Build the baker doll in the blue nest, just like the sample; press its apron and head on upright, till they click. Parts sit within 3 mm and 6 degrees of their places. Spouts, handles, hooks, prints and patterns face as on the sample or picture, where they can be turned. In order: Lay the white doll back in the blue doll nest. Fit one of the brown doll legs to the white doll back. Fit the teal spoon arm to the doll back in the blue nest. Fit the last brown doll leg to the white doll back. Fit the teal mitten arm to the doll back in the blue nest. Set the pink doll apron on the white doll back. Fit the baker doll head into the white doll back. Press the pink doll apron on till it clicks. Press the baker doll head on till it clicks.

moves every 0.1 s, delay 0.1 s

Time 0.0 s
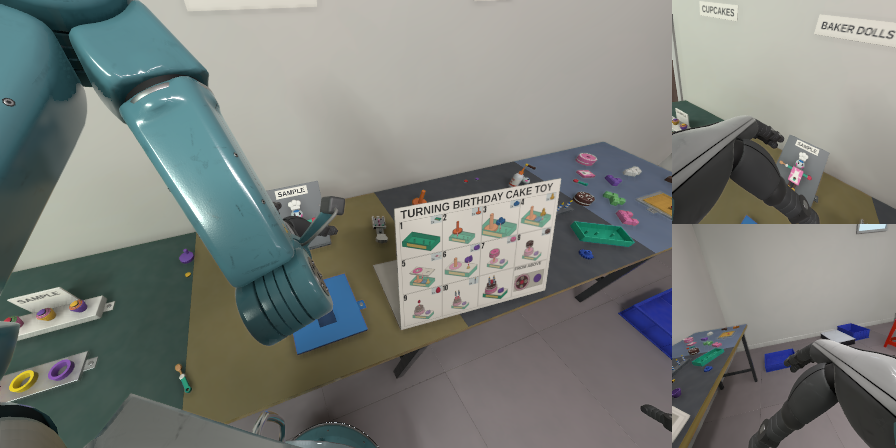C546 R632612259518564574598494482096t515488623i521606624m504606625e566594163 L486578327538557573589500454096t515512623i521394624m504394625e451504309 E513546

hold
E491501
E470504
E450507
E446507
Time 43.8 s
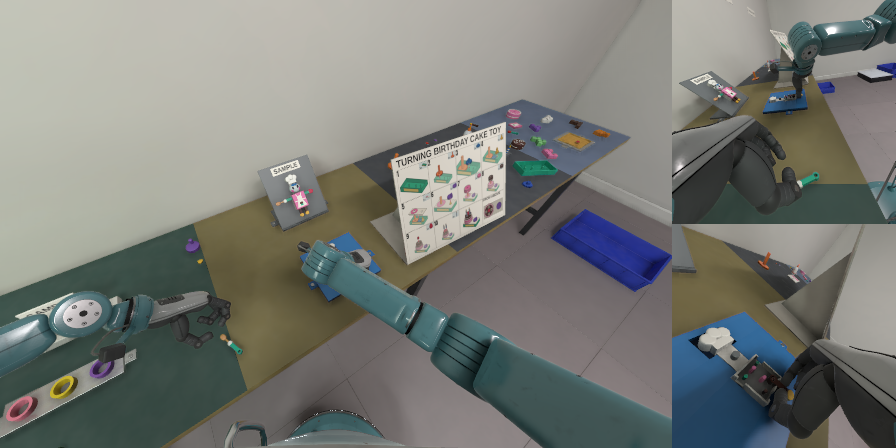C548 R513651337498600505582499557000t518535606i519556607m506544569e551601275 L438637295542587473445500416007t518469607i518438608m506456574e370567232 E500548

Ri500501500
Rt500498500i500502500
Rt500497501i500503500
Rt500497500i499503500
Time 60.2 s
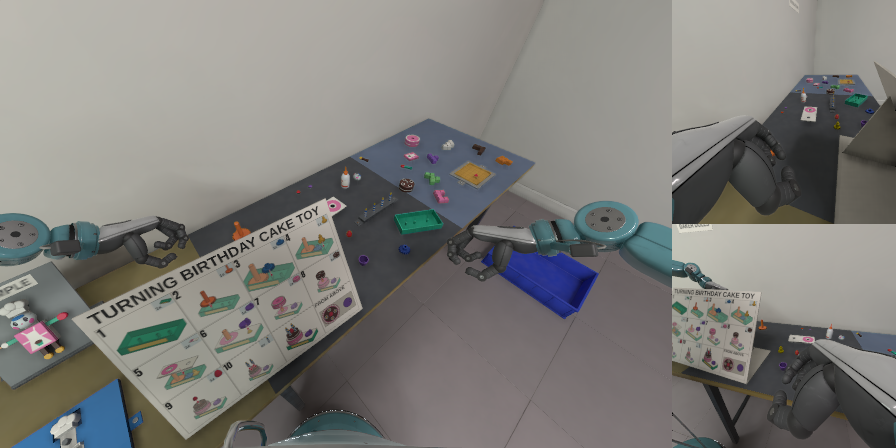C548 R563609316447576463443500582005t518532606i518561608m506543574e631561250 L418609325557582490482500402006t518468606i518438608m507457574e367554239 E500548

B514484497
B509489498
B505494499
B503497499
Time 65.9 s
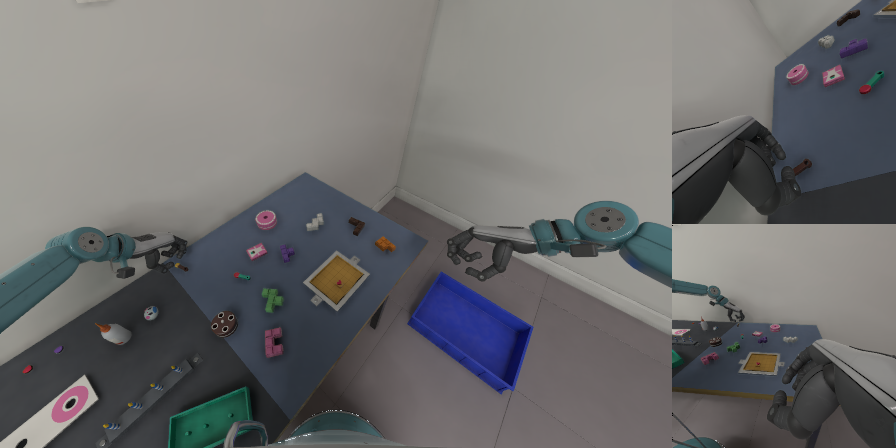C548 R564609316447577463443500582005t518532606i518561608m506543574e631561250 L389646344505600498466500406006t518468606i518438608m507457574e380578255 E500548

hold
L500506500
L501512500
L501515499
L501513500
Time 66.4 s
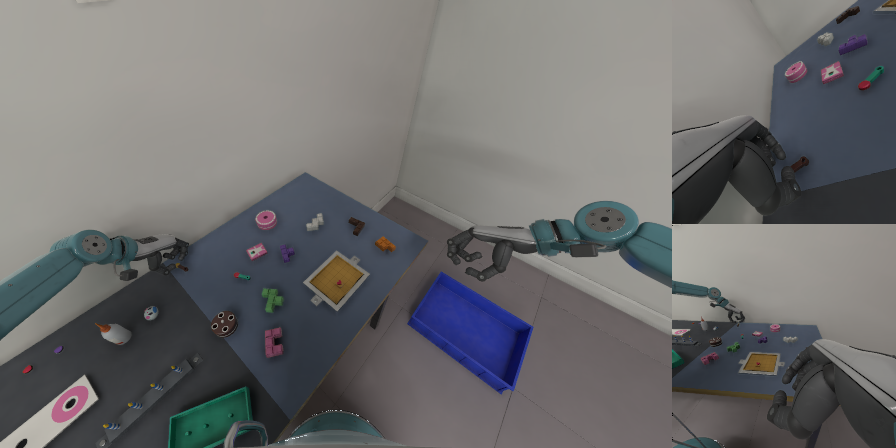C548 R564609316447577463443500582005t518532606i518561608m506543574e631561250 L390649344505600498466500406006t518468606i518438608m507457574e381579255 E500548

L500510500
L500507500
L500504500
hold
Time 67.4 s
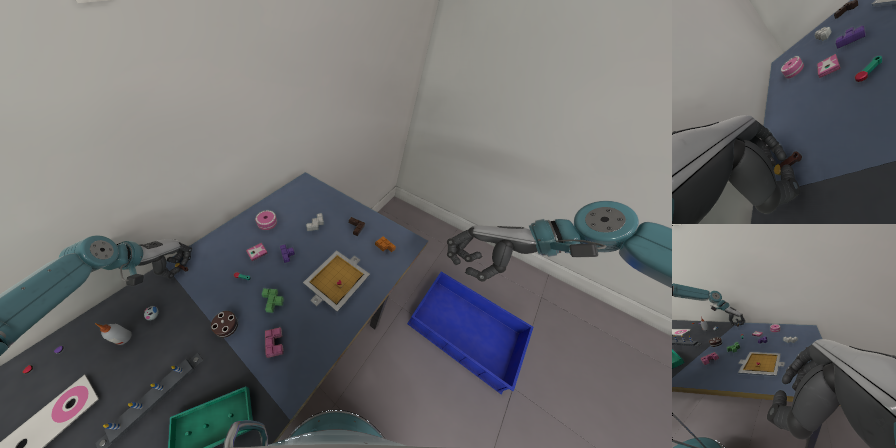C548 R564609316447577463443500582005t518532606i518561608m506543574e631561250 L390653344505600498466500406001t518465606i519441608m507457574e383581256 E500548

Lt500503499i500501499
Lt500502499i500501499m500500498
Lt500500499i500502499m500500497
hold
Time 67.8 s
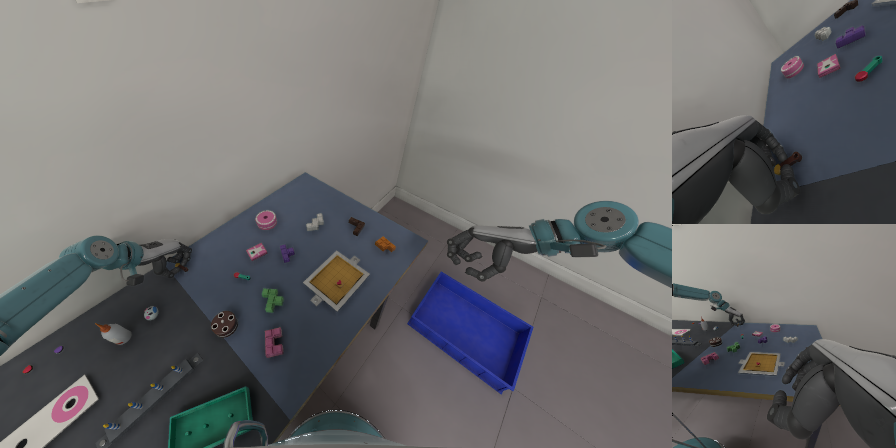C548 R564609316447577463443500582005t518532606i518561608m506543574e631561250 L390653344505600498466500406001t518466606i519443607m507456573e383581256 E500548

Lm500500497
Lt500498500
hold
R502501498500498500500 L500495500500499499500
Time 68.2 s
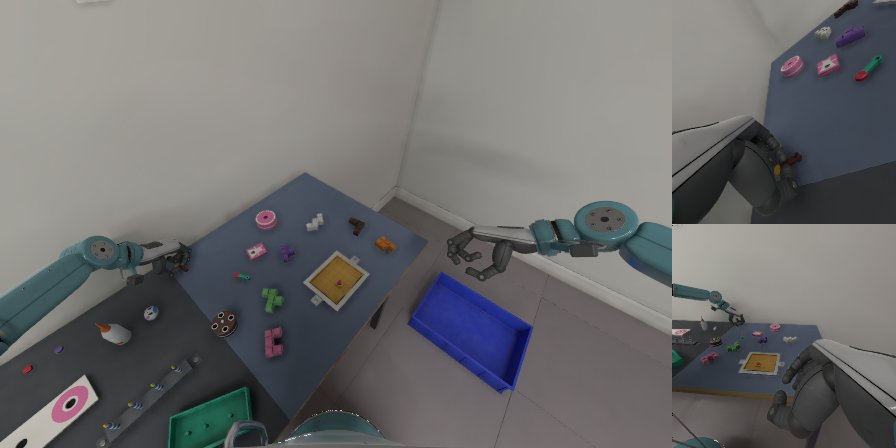C548 R564609316447577463443500582005t518532606i518561608m506543574e631561250 L390653344505600498466500406000t518465606i519444608m507456570e383581256 E500548

R505504496501495500500 L500485500i500502499
R508506493501492499500 L502474500499496497500
R512509489501489498500 L506469498498491494500
R515511487501487498500 L514471495497488491500e486483489
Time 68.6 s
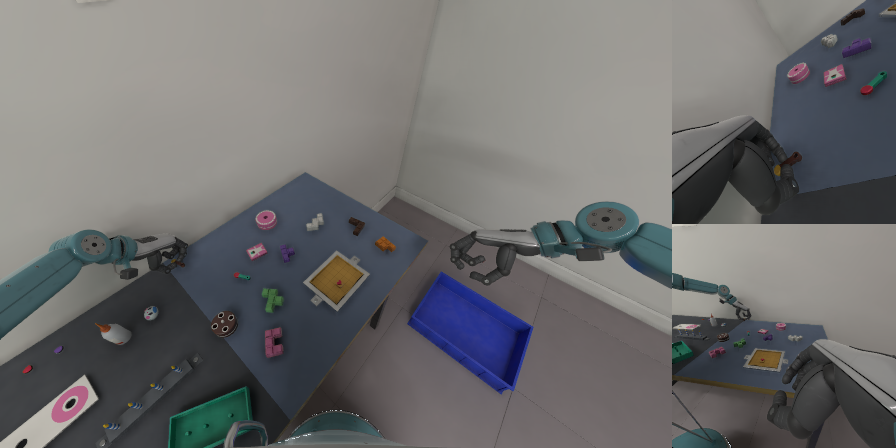C548 R566611313451577459436500577005t518532606i518561608m506543574e631561250 L390646344508600498470500405000t518465606i519444608m507456569e380579255 E500548

R516512486502485498500 L525477492498486489500
R516513485502484498500 L533483489498485488500
R517513485502484498500 L536486488499485488500
R517512486502485499500 L537486488499485488500
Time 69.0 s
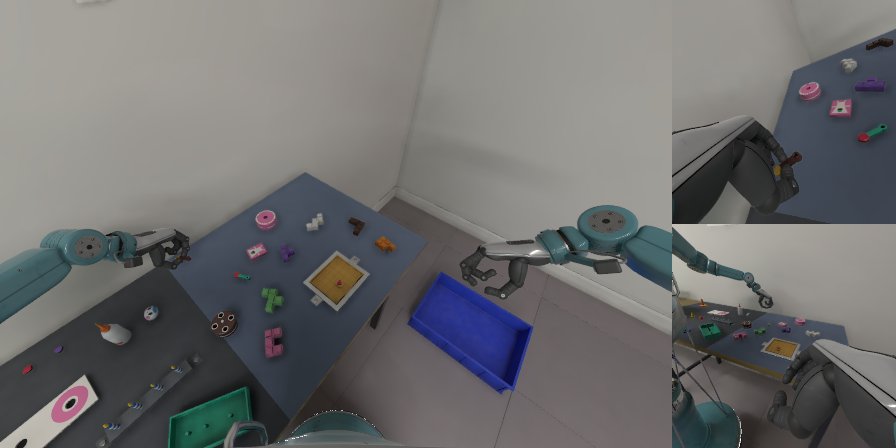C548 R574616307463580452421500561005t518532606i518561608m506543574e631563251 L402636340523597498490500400000t518465606i519444608m507456569e375573249 E500548

R515511487502486499500 L537487488500485488500
R511509489501488499500 L537487488500485488500
R508507492501491499500 L537488487501485488500
R506504495501495499500 L537488487502485488500
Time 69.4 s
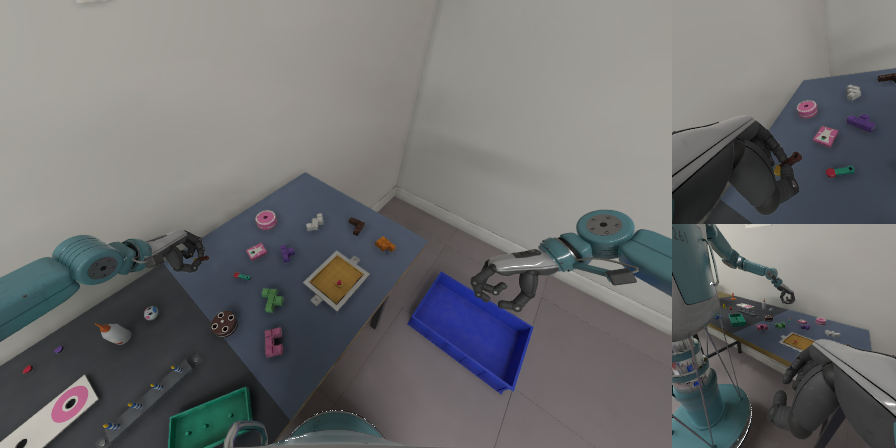C548 R580620302473581448411499545005t518532606i518561608m506543574e630564251 L418631335539592505512500401000t518465606i519444608m507456569e373572244 E500548

L537488487502485488500
L537487487502485488500
L537487487503485489500
L537488487504485489500
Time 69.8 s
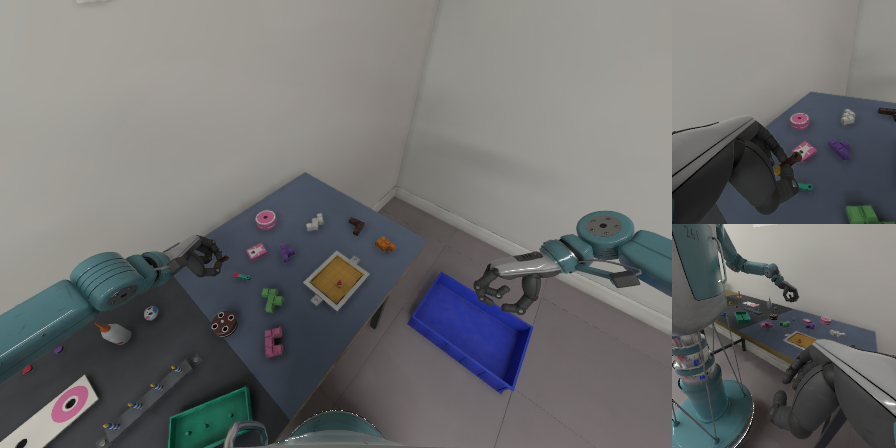C548 R581621301476582448409500542005t518532606i518561608m506543574e630564251 L434625330551584518533500406000t518465606i519444608m507456569e377580238 E500548

L537488487505485489500
L536488487505486490500e535537484
L533489488505487492500e538534485
L528491490505489493500e536528487
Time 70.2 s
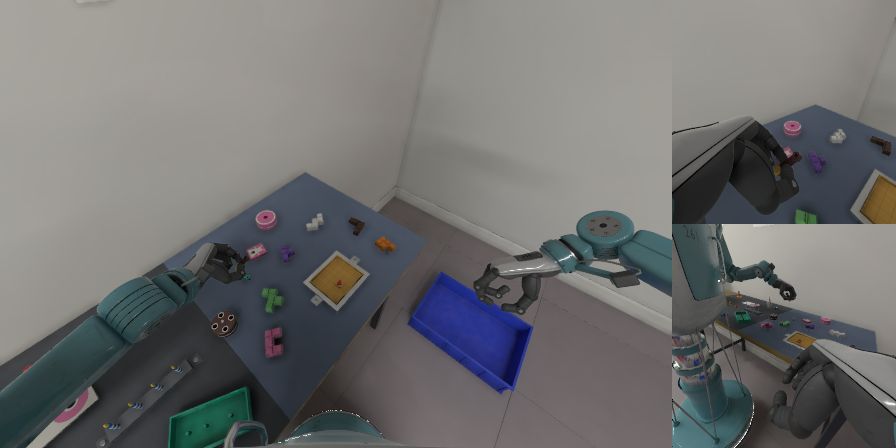C548 R581621301476582448409500542005t518532606i518561608m506543574e630564251 L450619325557574535552500415000t518465606i519444608m507456569e389595231 E500548

L522493493504491495500e530521489
L514496496503494497500e520513493
L506498498e509506497
L501500499
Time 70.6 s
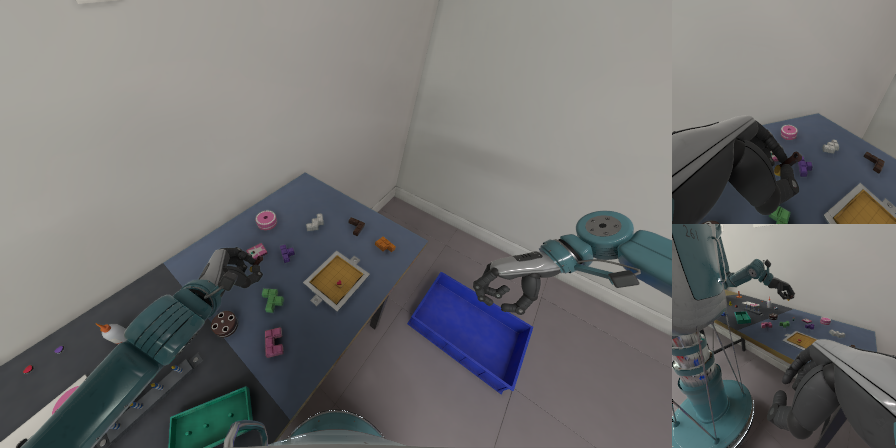C548 R581621301476582448409500542005t518532606i518561608m506543574e630564252 L458617323557568546562500422000t518465606i519444608m507456569e402605226 E500548

hold
hold
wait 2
B500499506
B501498516
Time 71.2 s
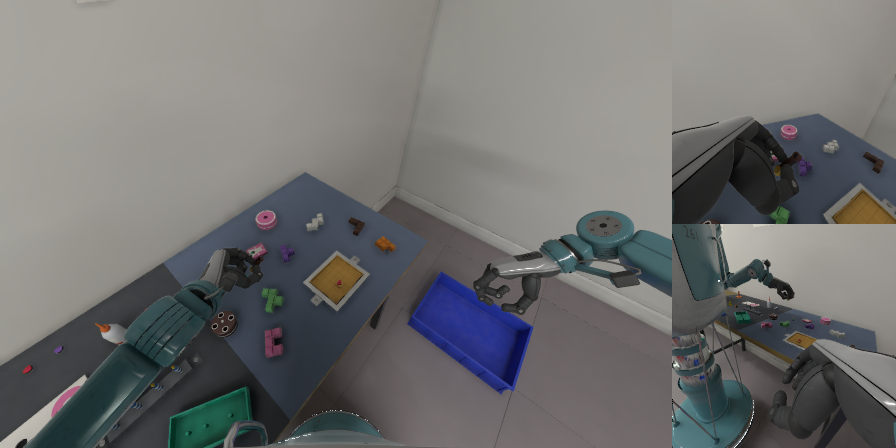C548 R581621301475582448409500542005t518532606i518561608m506543574e630564251 L458617323557568545562500421000t518465606i519444608m507456569e402605226 E500548

B502496527
B504495537
B505493547
B505492556
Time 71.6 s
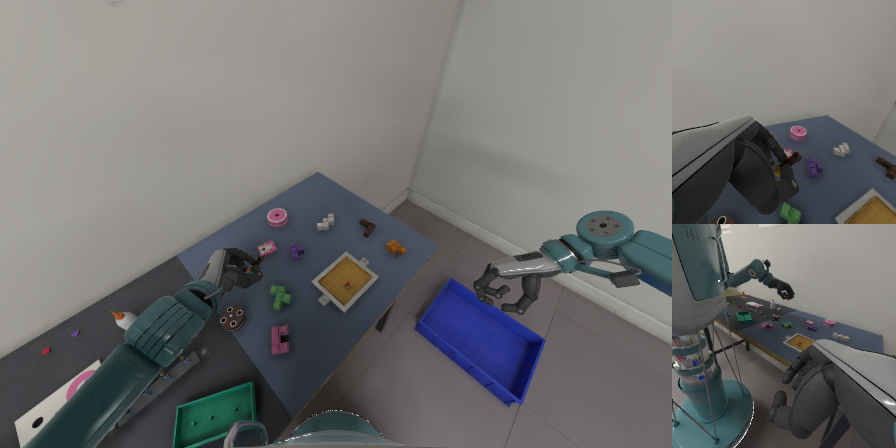C548 R581621301475582448409500542005t518532606i518561608m506543574e630564252 L458617323557568545562500421000t518465606i519444608m507456569e402605226 E500548

B506491563
B507491569
B507490573
B507489576
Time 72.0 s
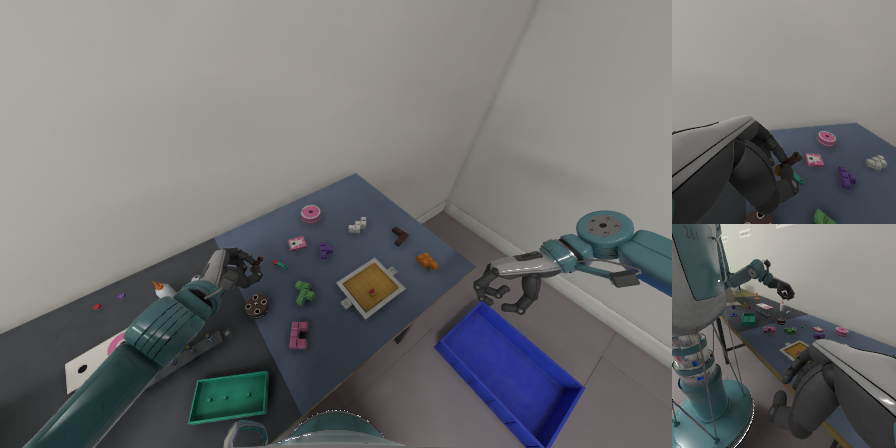C548 R581621301476582448409500542005t518532606i518561608m506543574e630564252 L458616323557568545562500421000t518465606i519444608m507456569e402605226 E500548

B508489578
B508489578
B507489576
B507490572
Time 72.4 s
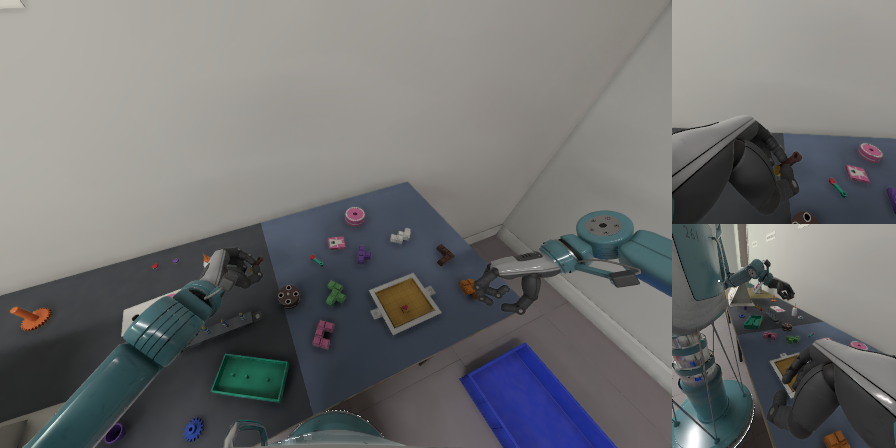C548 R581621301476582448409500542005t518532606i518561608m506543574e630564252 L458617323557568545562500421000t518465606i519444608m507456569e402605226 E500548

B507491567
B506492560
B505493552
B504494544
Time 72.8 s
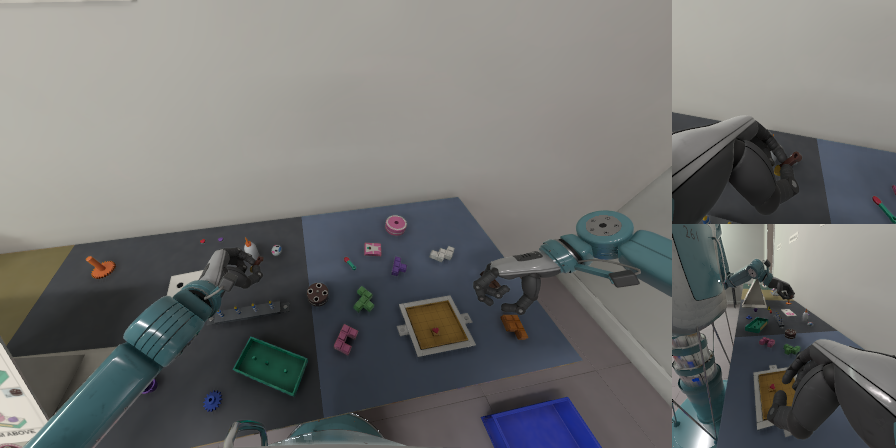C548 R581621301476582448409500542005t518532606i518561608m506543574e630564251 L458617323557568545562500421000t518465606i519444608m507456569e402605226 E500548

B503495534
B502496523
B501498512
B500499506
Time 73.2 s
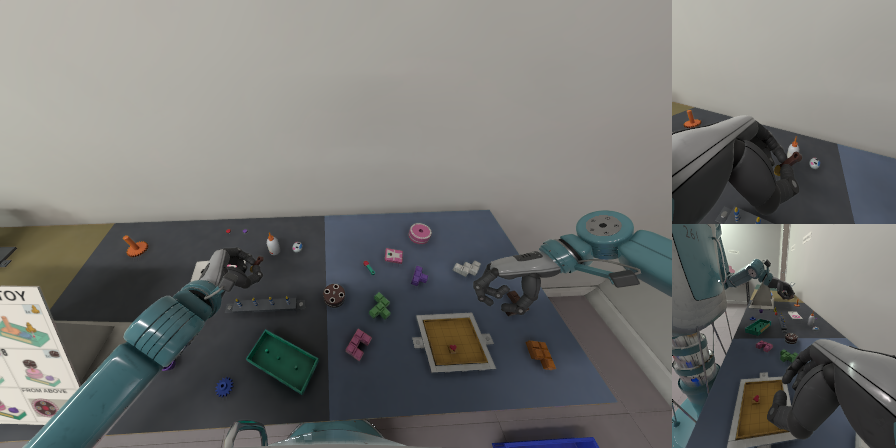C548 R581621301476582448409500542005t518532606i518561608m506543574e630564251 L458617323557568545562500421000t518465606i519444608m507456569e402605226 E500548

R500500500 B499498510
B499497521
B499495532
B498493543
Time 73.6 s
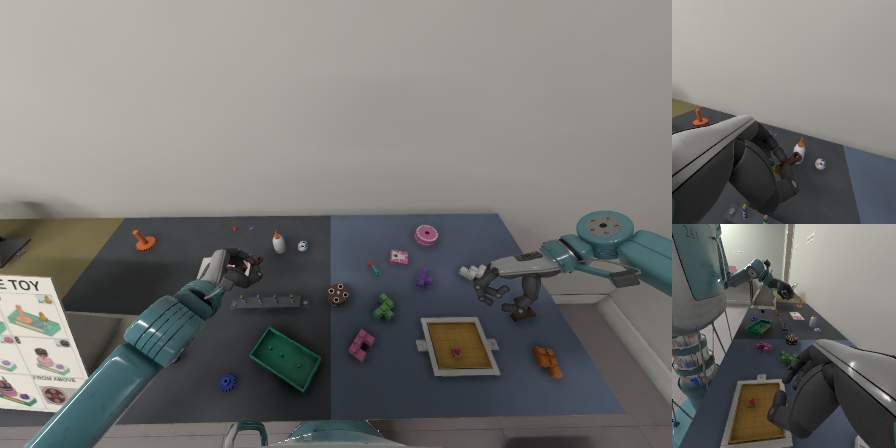C548 R581621301475582448409500542005t518532606i518561608m506543574e630564252 L458616323557568545562500421000t518465606i519444608m507456569e402605226 E500548

B498491552
B498489560
B498488567
B497488572
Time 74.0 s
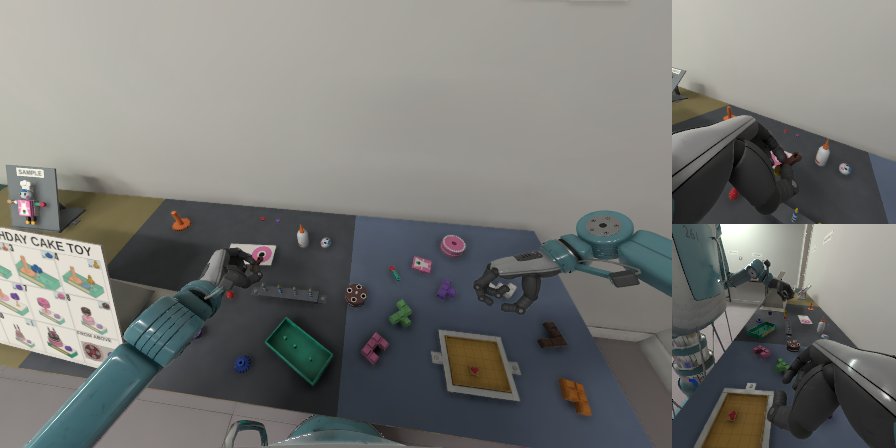C548 R581621301476582448409500542005t518532606i518561608m506543574e630564252 L458617323557568545562500421000t518465606i519444608m507456569e402605226 E500548

B497487575
B498487577
B498487578
B497487577
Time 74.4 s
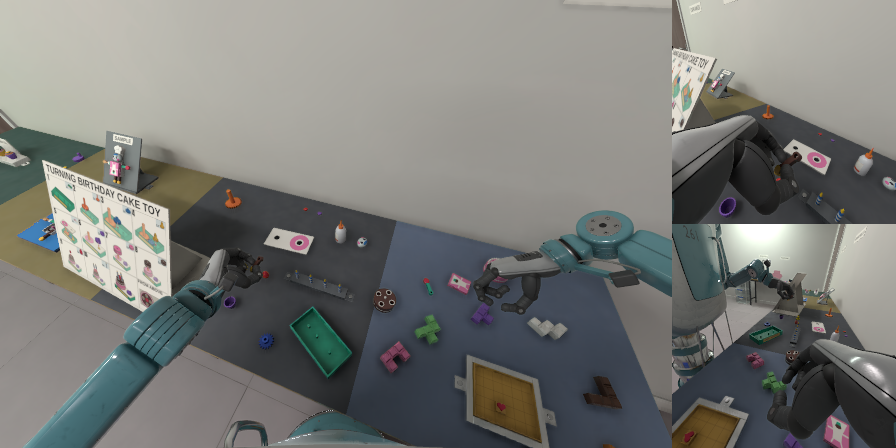C548 R581621301476582448409500542005t518532606i518561608m506543574e630565252 L458616323557568545562500421000t518465606i519444608m507456569e402605226 E500548

B497487574
B498488569
B498489563
B498491556
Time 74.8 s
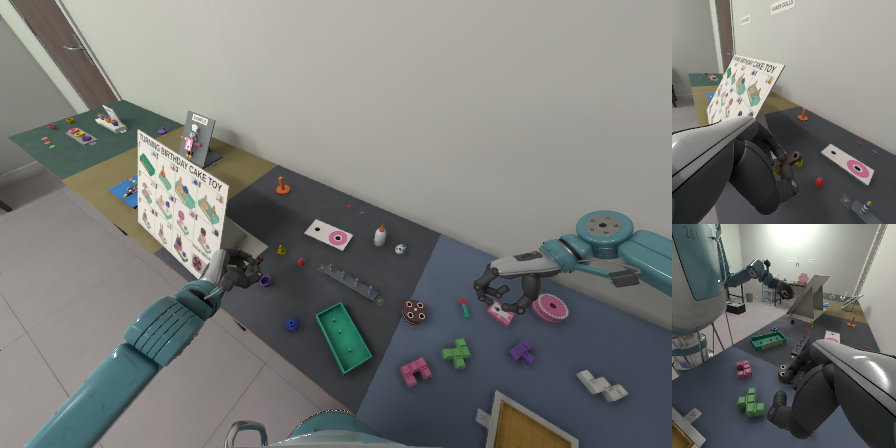C548 R581621301476582448409500542005t518532606i518561608m506543574e630565252 L458616323557568545562500421000t518465606i519444608m507456569e402605226 E500548

B498492547
B499494537
B499496527
B499497516
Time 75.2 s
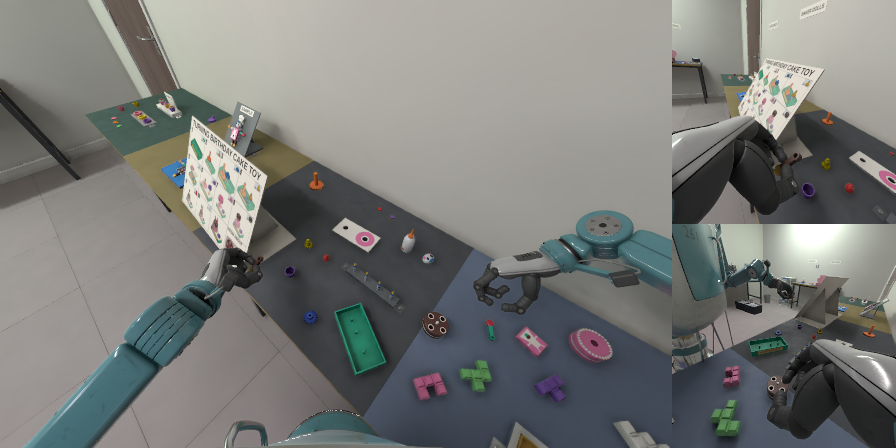C548 R581621301476582448409500542005t518532606i518561608m506543574e630565252 L458616323557568545562500421000t518465606i519444608m507456569e402605226 E500548

hold
hold
hold
hold
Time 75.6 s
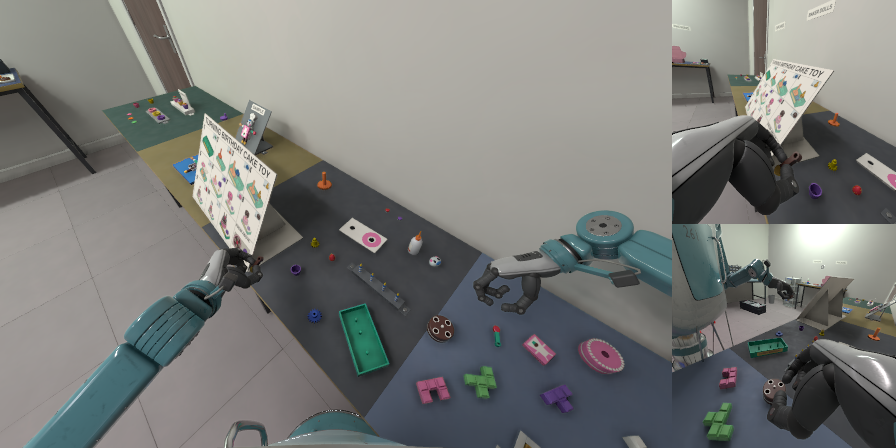C548 R581621301476582448409500542005t518532606i518561608m506543574e629564252 L458617323557568545562500421000t518465606i519444608m507456569e402605226 E500548

hold
R506508499501499500500
R513518499502497499500
R520527498503496499500
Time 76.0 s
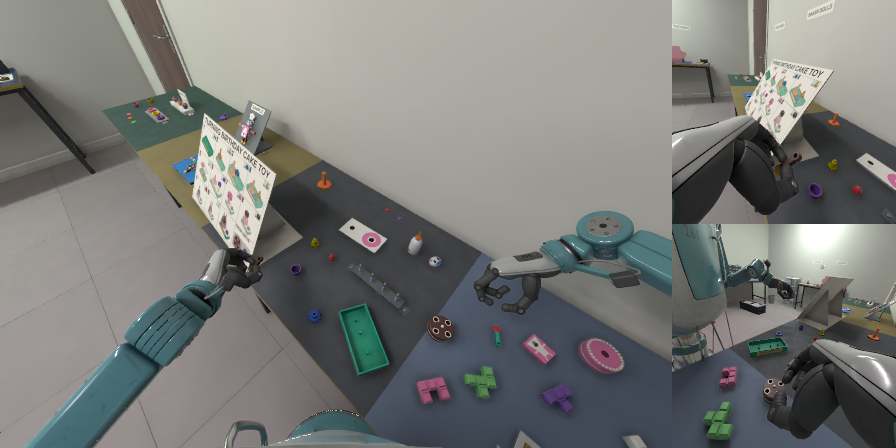C548 R582622301476582449409500542005t518532606i518561608m506543574e630565251 L458617323557568545562500421000t518465606i519444608m507456569e402605226 E500548

R524532497503495498500
R524535497503495498500
R521535498503495498500
R514530499503496498500
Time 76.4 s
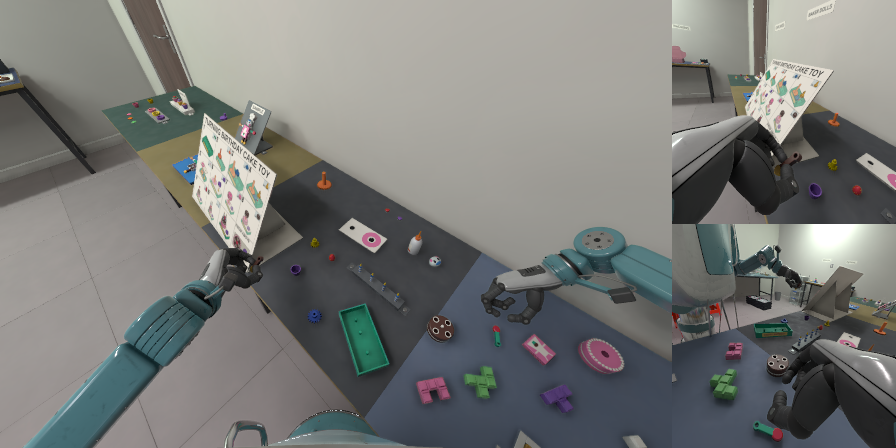C548 R591635300481585450407500536005t518532606i518561608m506543574e627570253 L458617323557568545562500421000t518465606i519444608m507456569e402605226 E500548

R508522499503497499500
R503512500
R501504500
hold
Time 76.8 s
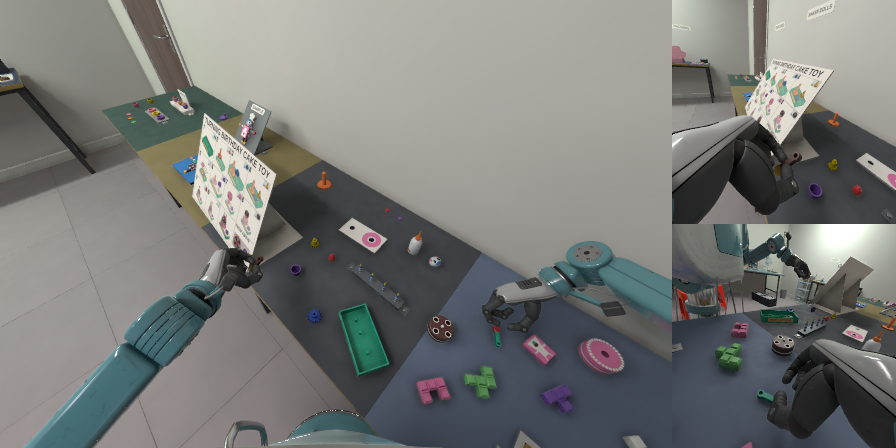C548 R595645299484587453405500532005t518532606i518561608m506543574e624574255 L458617323557568545562500421000t518465606i519444608m507456569e402605226 E500548

hold
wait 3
R499506497500499500500
R498512493
R498515493
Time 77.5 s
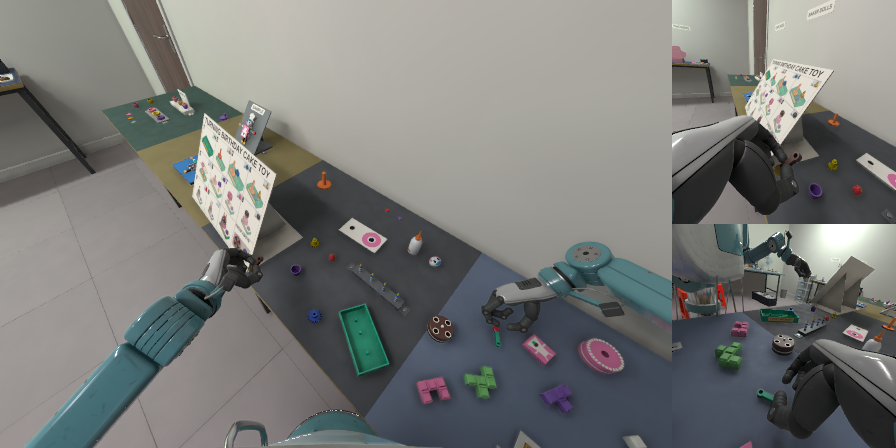C548 R595646299484587453405500532005t518532606i518561608m506543574e624574254 L458617323557568545562500421000t518465606i519444608m507456569e402605226 E500548

R499515495499500499500
R499513497
R499509498500500500500
R500504499
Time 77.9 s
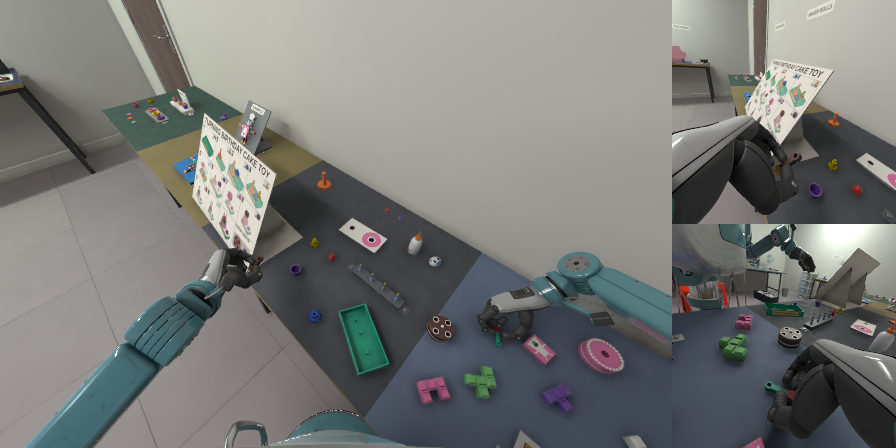C548 R595652297485586452405501531005t518532606i518561608m506543574e623577254 L458617323557568545562500421000t518465606i519444608m507456569e402605226 E500548

hold
hold
R500501500t500505500i500495500
hold
hold
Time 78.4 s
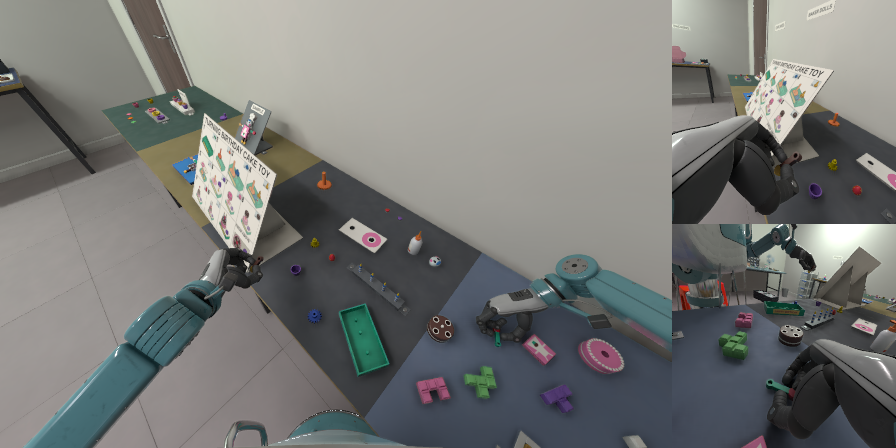C548 R595653297485586452405500531004t518533606i518561608m506543574e622578254 L458617323557568545562500421000t518465606i519444608m507456569e402605226 E500548

Ri501495500
Rt500498499i500499499
Ri500499499m500500498
Rt500501499i500498499m500500497
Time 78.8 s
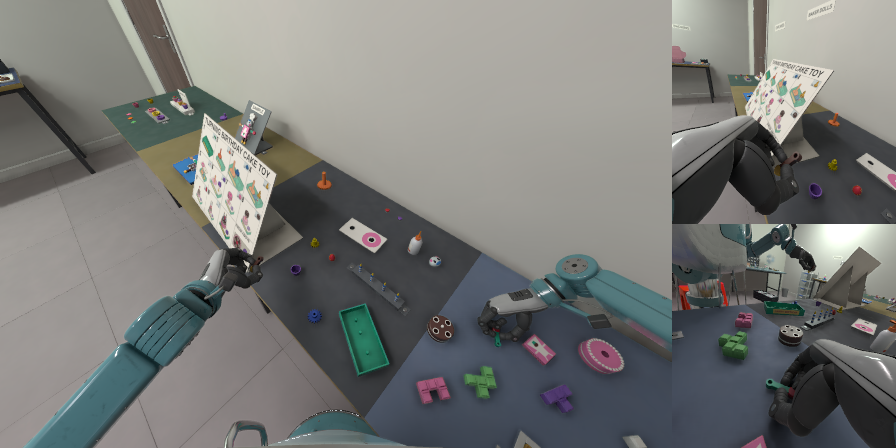C548 R595653297485587452405500531000t518536607i519556608m506543574e622578254 L458617323557568545562500421000t518465606i519444608m507456569e402605226 E500548

Rm500500497
Ri500499500m500500497
hold
Ri500499500
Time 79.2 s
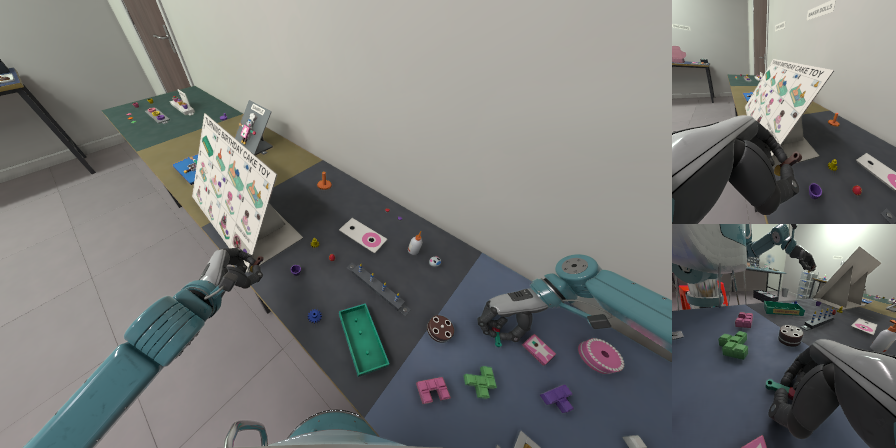C548 R595653297485586452405500531000t518535606i519556607m507543570e622578254 L458617323557568545562500421000t518465606i519444608m507456569e402605226 E500548

R500495500m500500499
R500484500500501500500
R497472502499505501500
R491464507497511501500e514479492
R483461513496515502500
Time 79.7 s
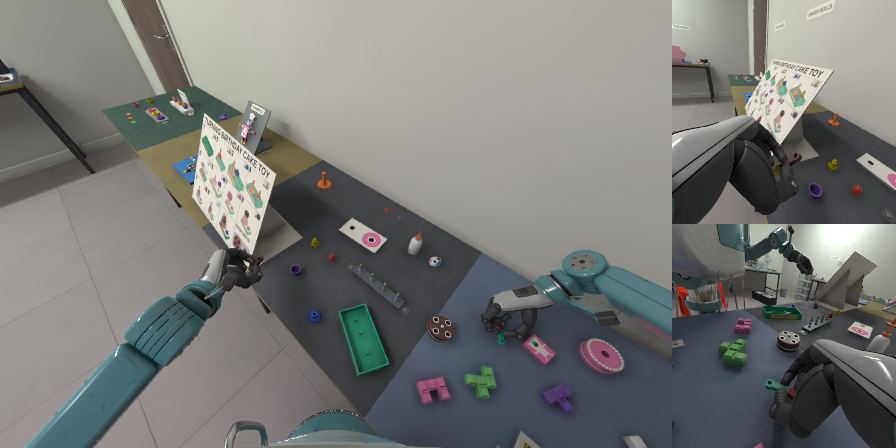C548 R594647297483586452406500534000t518535606i519556608m507544569e625574252 L458617323557568545562500421000t518465606i519444608m507456569e402605226 E500548

R476461517495517503500
R473461519495518503500
R472461520496518503500
R471462521497518504500
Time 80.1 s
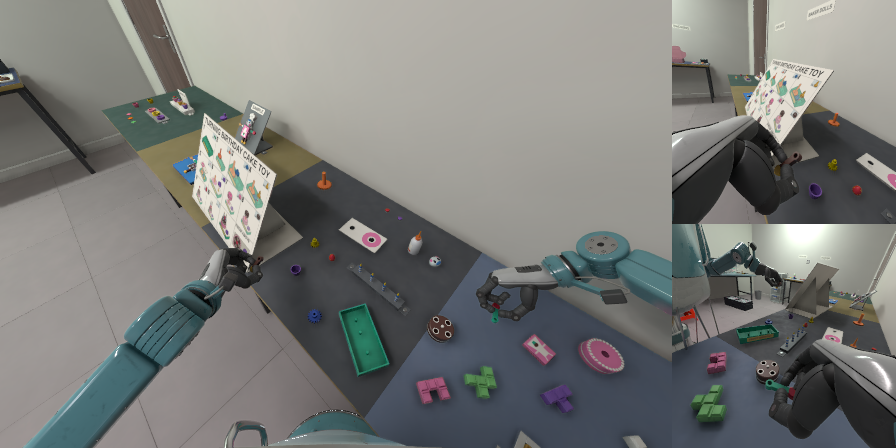C548 R585630303469582452416501555000t518535606i519556608m507543569e629567250 L458617323557568545562500421000t518465606i519444608m507456569e402605226 E500548

R471462520496518504500
R472462520496518504500
R472462520497518505500
R471462519497519505500
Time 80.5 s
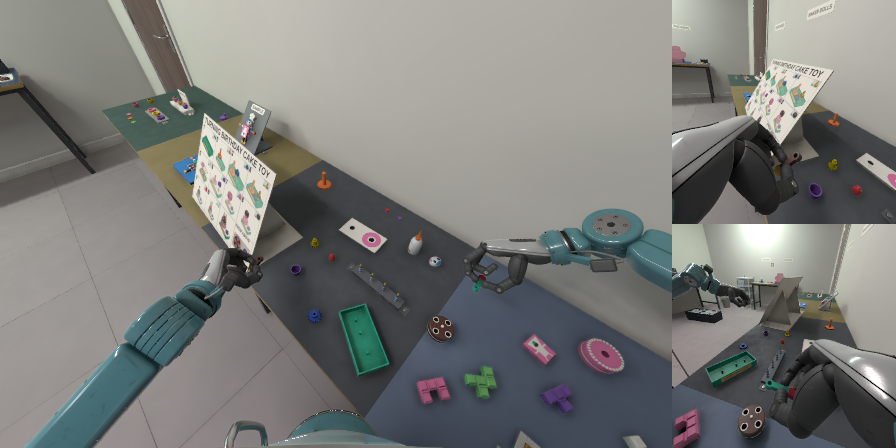C548 R572614312454578458433501575000t518535606i519556608m507543569e631562249 L458617323557568545562500421000t518465606i519444608m507456569e402605226 E500548

R471462519497519505500
R472462519498518505500
R471462519498518505500
R471462519498518505500e499492510
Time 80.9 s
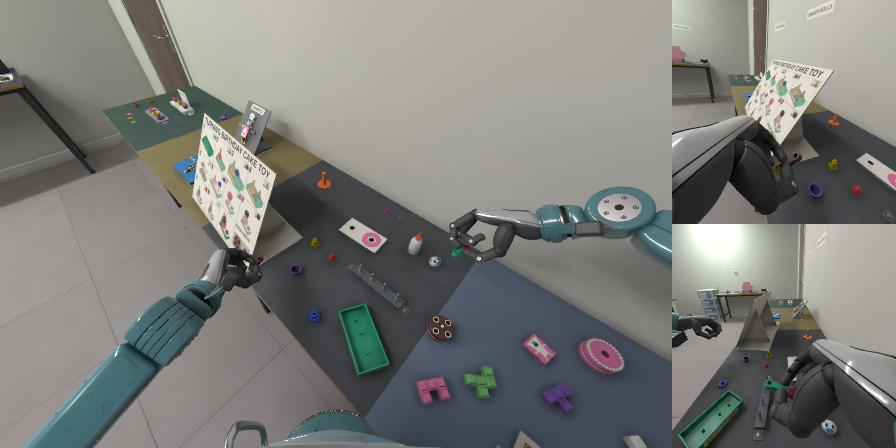C548 R559597321439573470455500589000t518535606i519556608m507543569e632559250 L458617323557568545562500421000t518465606i519444608m507456569e402605226 E500548

R471462519498518506500
R472463518499518506500
R474467516499517505500
R478472513499514504500
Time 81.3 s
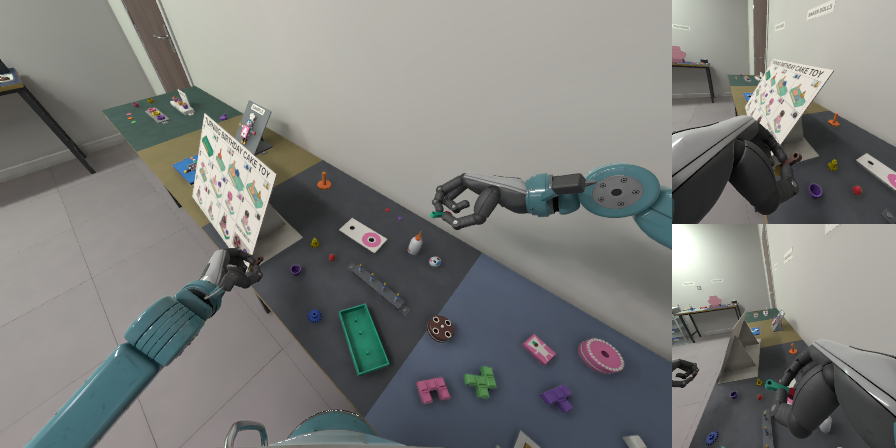C548 R547581329428568485480500598000t518535606i519556608m507543569e631556255 L458617323557568545562500421000t518465606i519444608m507456569e402605226 E500548

R483478511499511504500
R490486507500507503500
R496494503
R499499501500501500500
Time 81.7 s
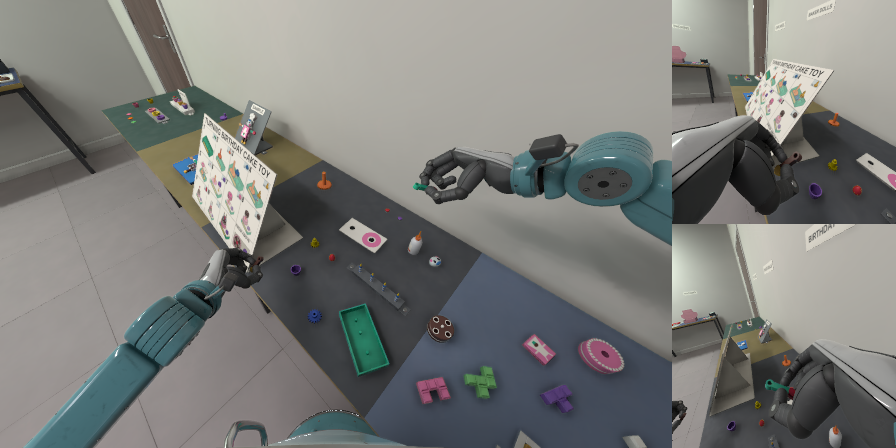C548 R539572334423564497496500600000t518535606i519556608m507543569e628557261 L458617323557568545562500421000t518465606i519444608m507456569e402605226 E500548

hold
hold
B501502499
B505509497
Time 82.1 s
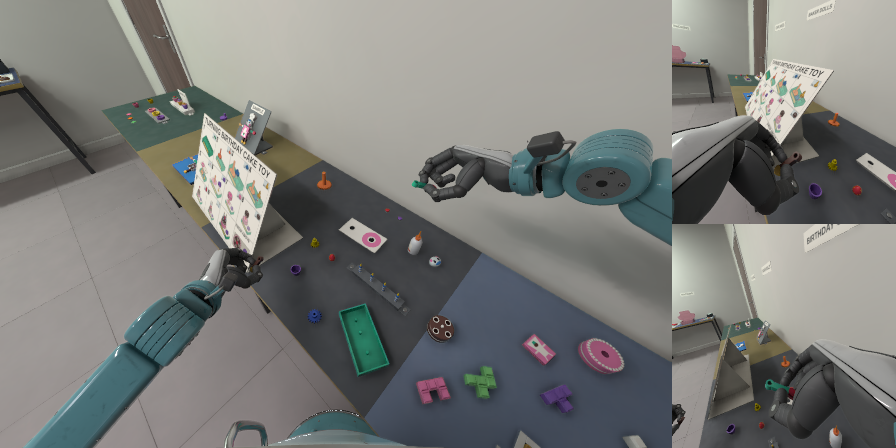C548 R539571335423564497496500600000t518535606i519556608m507543569e628557262 L458617323557568545562500421000t518465606i519444608m507456569e402605226 E500548

B510520494
B516530492
B521539489
B525546487
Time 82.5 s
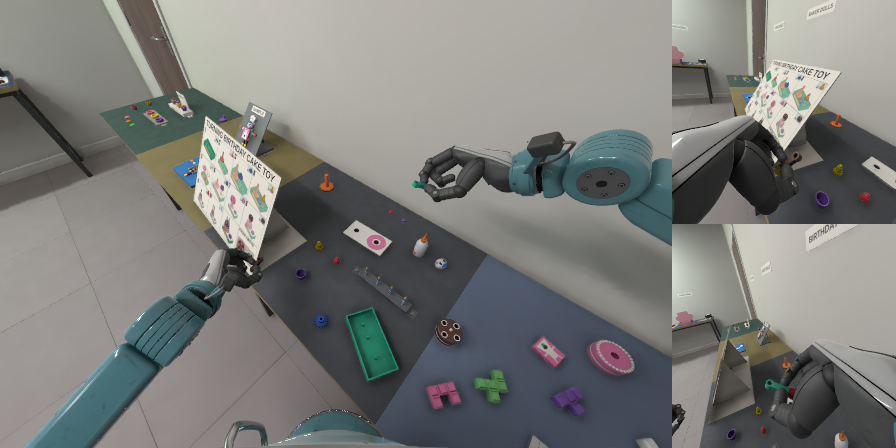C548 R539571335423564497496500600000t518535606i519556608m507543569e628557262 L458616323557568545562501421000t518465606i519444608m507456569e402605226 E500548

B527551485
B529555484
B531557483
B531557483
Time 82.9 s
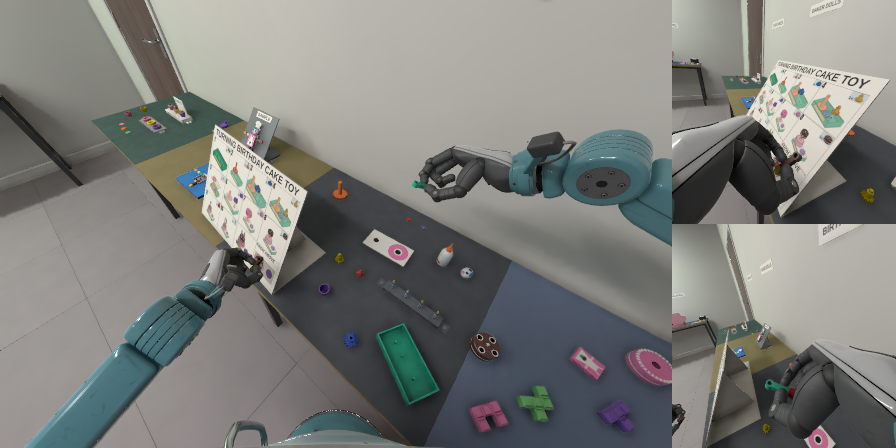C548 R539571335423564497496500600000t518535606i519556608m507543569e628557262 L458617323557568545562500421000t518465606i519444608m507456569e402605226 E500548

B530555484
B528552485
B525547486
B521540488
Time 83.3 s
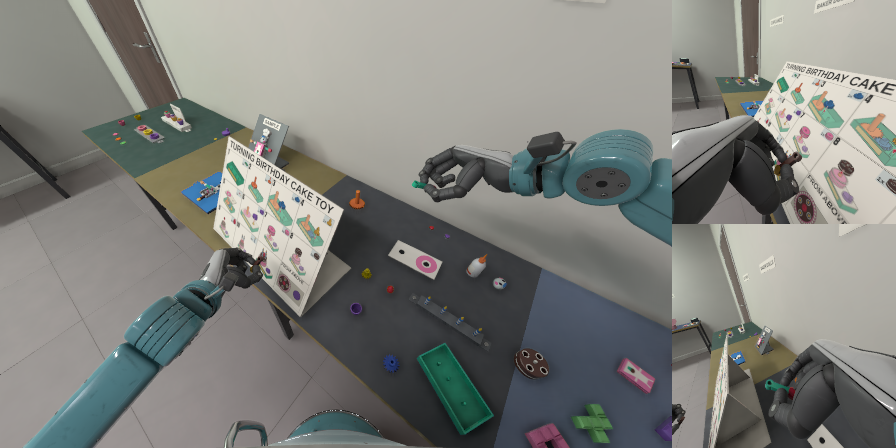C548 R539571335423564497496500600000t518535606i519556608m507543569e628557262 L458617323557568545562500421000t518465606i519444608m507456569e402605226 E500548

B517531491
B512522493
B507512496
B502505499
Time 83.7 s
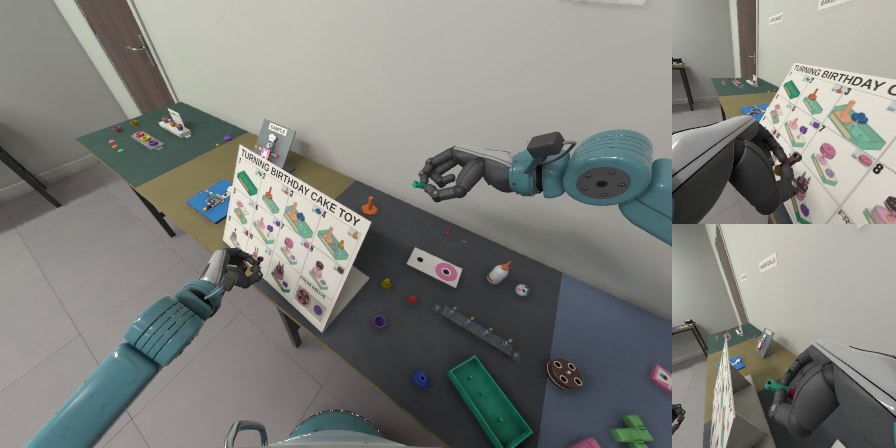C548 R539571334424564497496500600000t518535606i519556608m507543569e628557261 L458617323557568545562500421000t518465606i519444608m507456569e403605226 E500548

B502506499
B505514496
B509523494
B513531493
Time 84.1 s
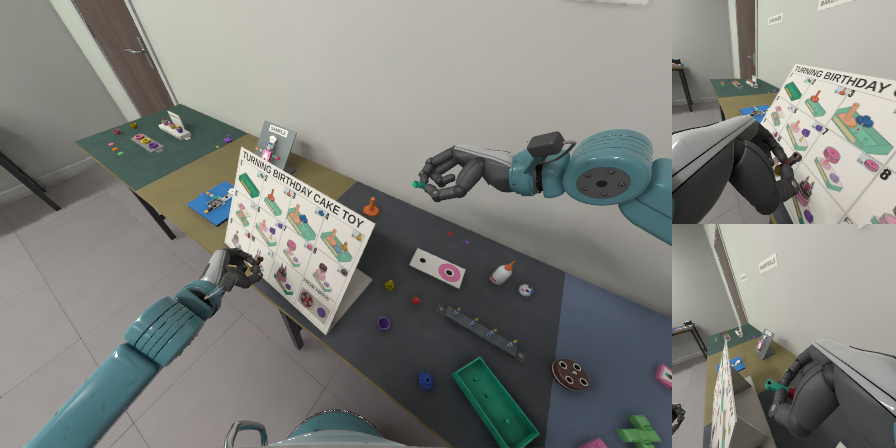C548 R538571335423564497496500600000t518535606i519556608m507543569e627557262 L457616323557568545562501421000t518465606i519444608m507456569e401605226 E500548

B516538491
B518544489
B520550487
B523555486
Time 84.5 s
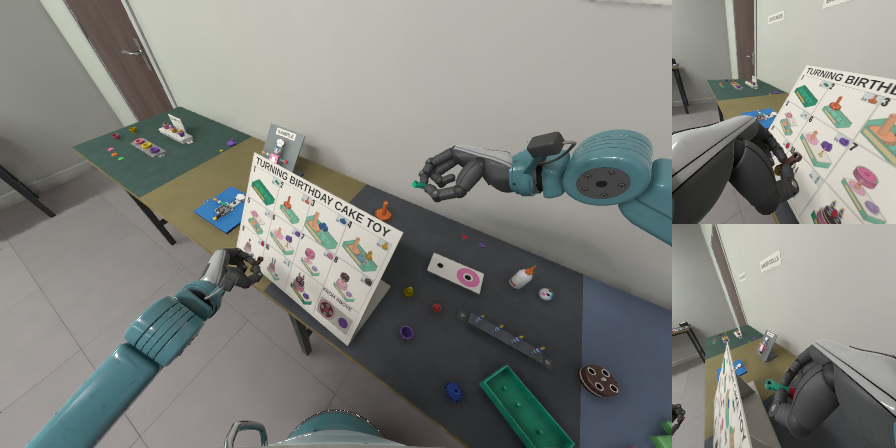C548 R539571335423564497496500600000t518535606i519556608m507543569e628557262 L458617323557568545562500421000t518465606i519444608m507456569e402605226 E500548

B525558485
B525561485
B526563484
B527564484
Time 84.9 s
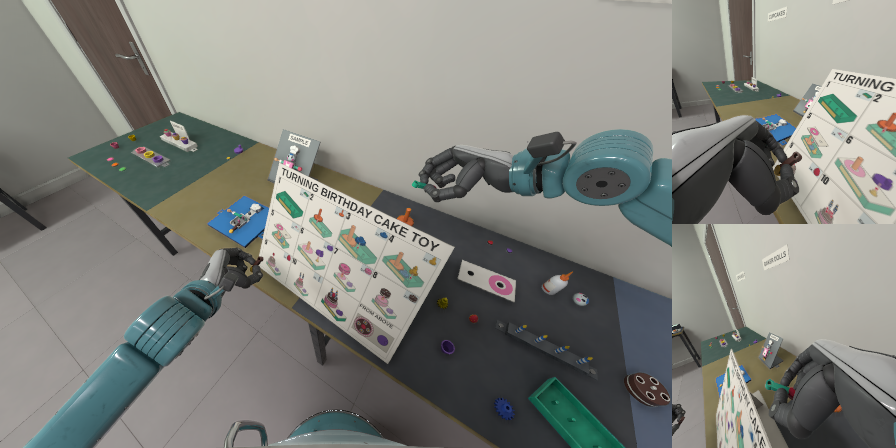C548 R539571334423564497496500600000t518535606i519556608m507543569e628557261 L458617323557568545562500421000t518465606i519444608m507456569e402605226 E500548

B527564484
B526563484
B525560485
B523557486
